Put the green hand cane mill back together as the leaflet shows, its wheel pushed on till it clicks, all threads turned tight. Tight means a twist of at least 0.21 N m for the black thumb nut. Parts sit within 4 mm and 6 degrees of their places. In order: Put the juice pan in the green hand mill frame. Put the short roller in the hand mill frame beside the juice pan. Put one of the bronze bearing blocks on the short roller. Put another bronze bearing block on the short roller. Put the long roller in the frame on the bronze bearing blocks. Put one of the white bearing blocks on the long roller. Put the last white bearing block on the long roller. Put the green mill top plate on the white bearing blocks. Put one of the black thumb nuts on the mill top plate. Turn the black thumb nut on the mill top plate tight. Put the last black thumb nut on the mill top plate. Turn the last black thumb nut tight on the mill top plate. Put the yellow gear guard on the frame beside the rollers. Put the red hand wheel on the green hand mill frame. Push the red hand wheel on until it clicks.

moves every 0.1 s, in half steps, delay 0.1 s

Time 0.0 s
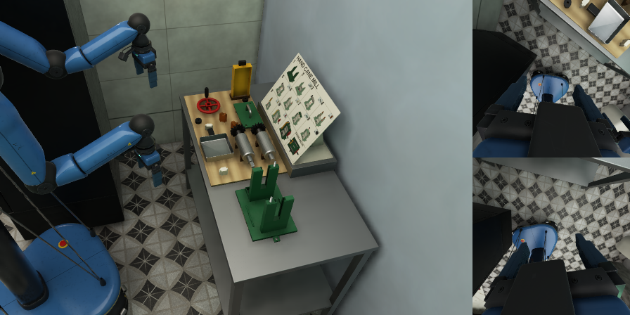C547 R437760466500600500562500421094e369720427 L422729562500600500562500422094e352696532

hold
B501500498
B505499494
B510497489
B515495483
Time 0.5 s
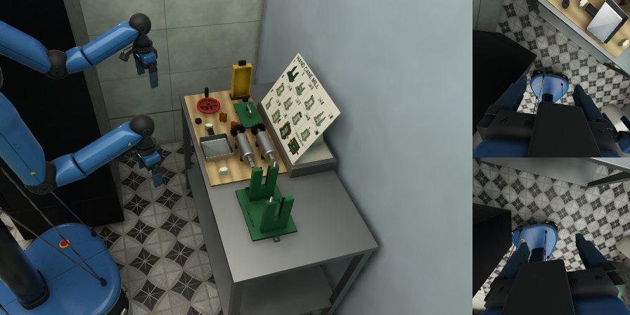C547 R438760465500600500561500421094e370720427 L424729561500600500561500421094e354696532

B520494477
B524493473
R504502500 B527492469
B529491466
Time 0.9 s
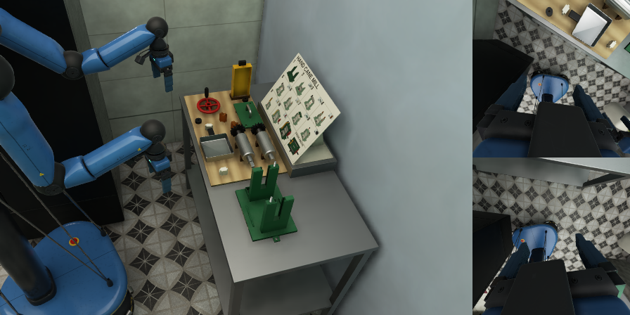C547 R448760460500600500555500416094e376720427 L441729556500600500555500417094e367696532

B531490464
B533489462
B534489461
B533490462
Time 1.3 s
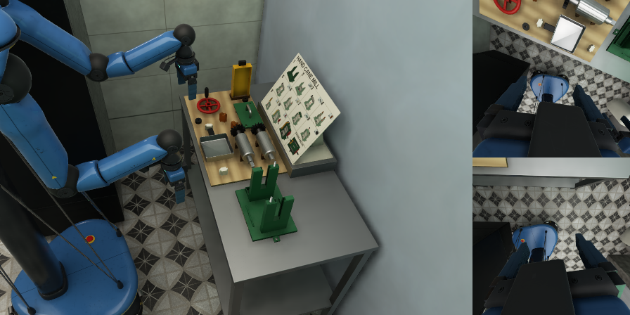C547 R461760449500600500545500411094e386720425 L466729545500600500545500411094e389696531

B531490463
L498498500 B530491465
B527492468
B524493471
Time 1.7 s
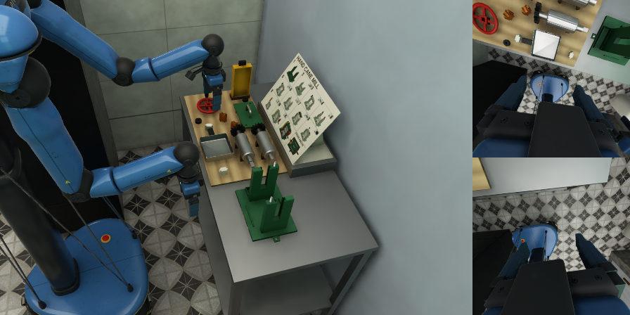C547 R474761437500600500535500406094e397720421 L490730533500600500535500406094e411696526

B520493476
B517495481
B512497487
B507498492
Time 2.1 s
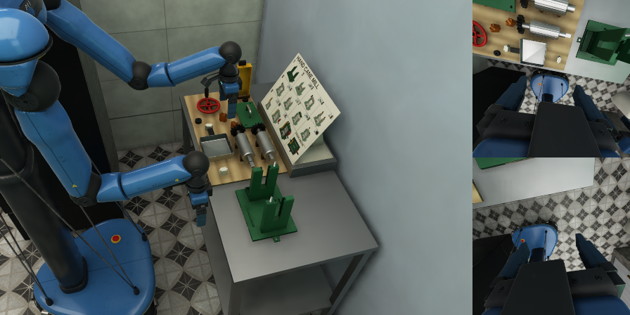C547 R481761429500600500528500404094e403720418 L503729523500600500528500404094e426696522

B503499496
B503501496
B507502491
B513502485
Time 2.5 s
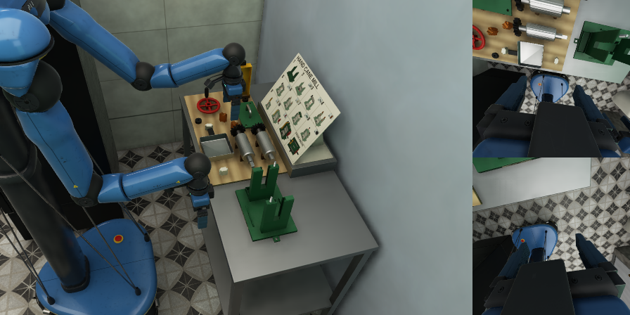C547 R481760428500600500527500404094e405720418 L505729521500600500527500404094e429696521

B519501479
B523502474
B526502470
B529503467
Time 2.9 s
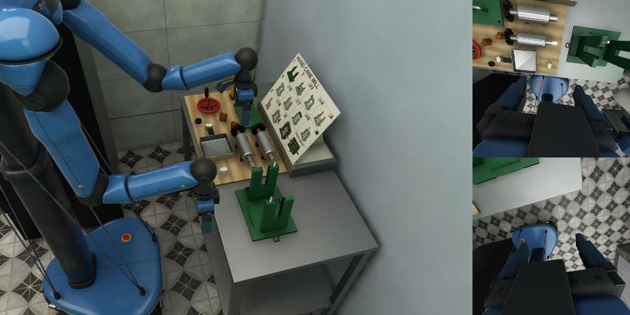C547 R487760423500600500520500402094e409720418 L517729514500600500520500402094e440696520

B531503465
B532503462
B532503461
B533503461
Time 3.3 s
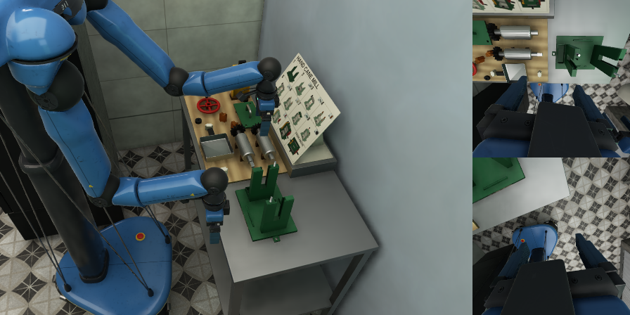C547 R495760414500600500509500400094e416720418 L535729501500600500509500400094e458696515

B533503462
B532503464
B529503466
B526502469
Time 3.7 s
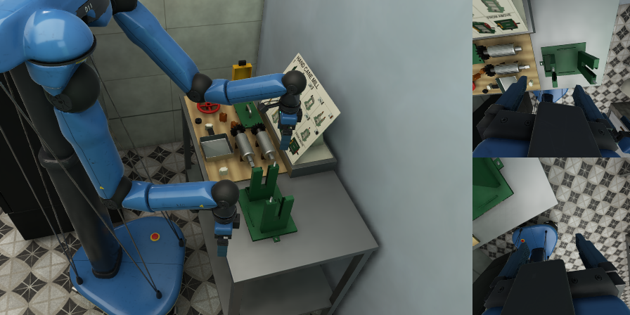C547 R502761403500600500497500400094e424720417 L552730486500600500497500400094e477696509

B522502473
B518502478
B514502484
B510501489
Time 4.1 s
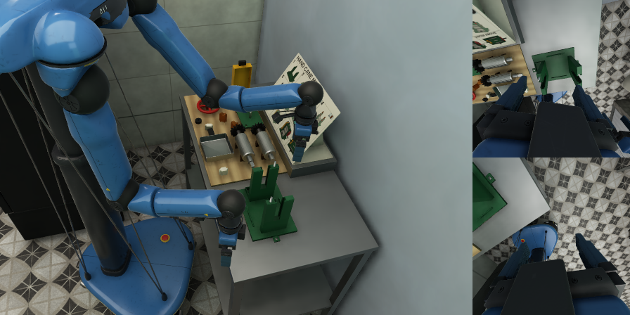C547 R506761396500600500490500401094e430720415 L562729474500600500490500401094e490696502

B505501494
hold
hold
hold
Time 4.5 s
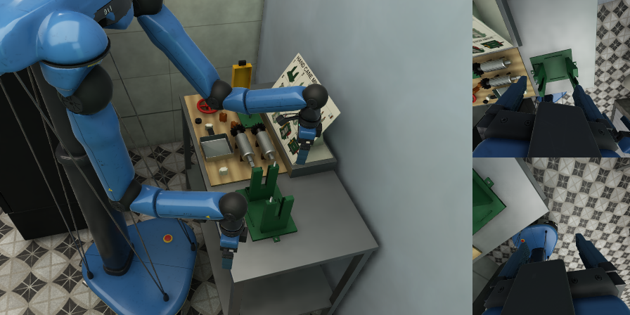C547 R506761395500600500488500401094e431720415 L564729472500600500488500401094e493696501

hold
hold
hold
hold
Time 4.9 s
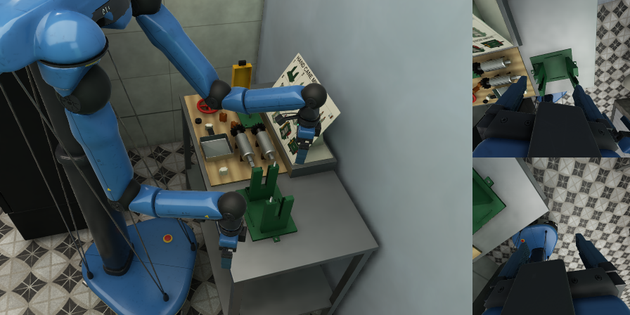C547 R506760395500600500488500401094e431720415 L563729472500600500488500401094e493696501

hold
hold
L490512525497508494460
L479530550495516490460
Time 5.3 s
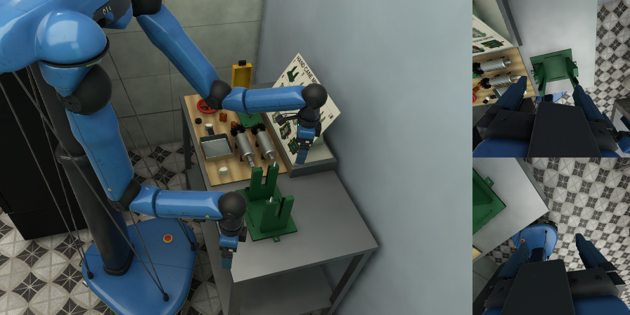C547 R506760395500600500488500401094e431720415 L563729473501600500487500401094e493696501

L469544576497522494460
L462550591498528500500
L455556596500530504460
L453556596502530504468
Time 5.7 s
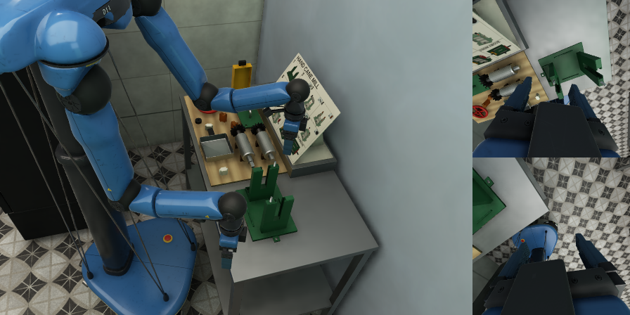C547 R506760395500600500488500401094e431720415 L556740490504600496469498405068e483706511

L451556594500532502500
L450554592498532500500
L446554590498532498500
L442554589498534498500
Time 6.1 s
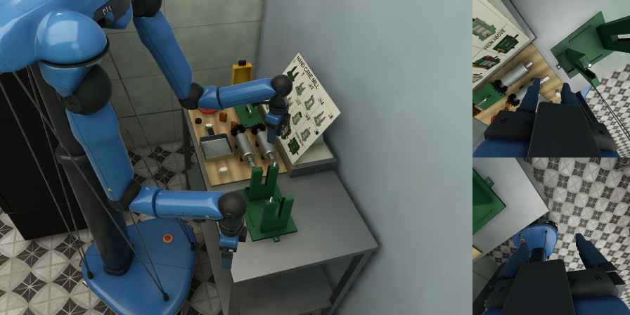C547 R506760395500600500488500401094e431720415 L545752511502600495447497415044e469714520

L438552587498530498500
L436552585498526498500
L432552582498524498500
L429550578498524496500
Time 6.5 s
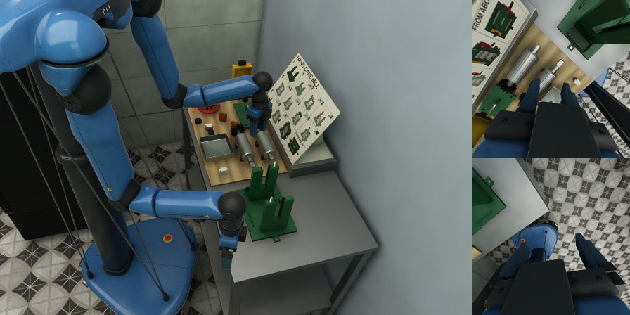C547 R506760395500600500488500401094e431720415 L532764530502600492429496429044e454718526

L423550575500524496500
L419550573500524498500
L417548571500526498500
L416548569498526496500
